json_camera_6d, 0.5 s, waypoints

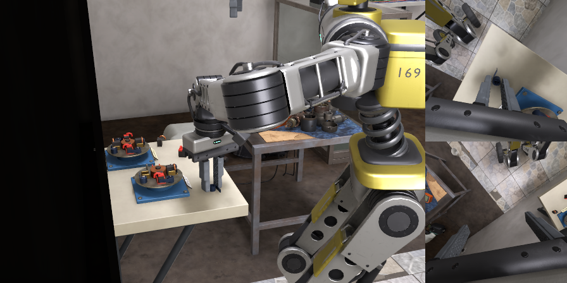R 68 -383 1404, 1 92 40, -17 39 -90, 110. L -2 91 1043, 2 92 39, -84 23 -50, 20. Base. Camera 511, -1 -92 -40
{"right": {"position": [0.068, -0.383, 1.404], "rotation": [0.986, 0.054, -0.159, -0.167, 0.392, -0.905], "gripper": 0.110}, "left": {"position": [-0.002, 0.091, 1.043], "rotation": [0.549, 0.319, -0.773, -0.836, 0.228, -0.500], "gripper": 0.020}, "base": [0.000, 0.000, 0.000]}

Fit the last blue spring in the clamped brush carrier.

{"right": {"position": [0.068, -0.383, 1.404], "rotation": [0.986, 0.053, -0.159, -0.167, 0.392, -0.905], "gripper": 0.110}, "left": {"position": [-0.003, 0.079, 1.039], "rotation": [0.552, 0.318, -0.771, -0.833, 0.229, -0.503], "gripper": 0.000}, "base": [0.000, 0.000, 0.000]}
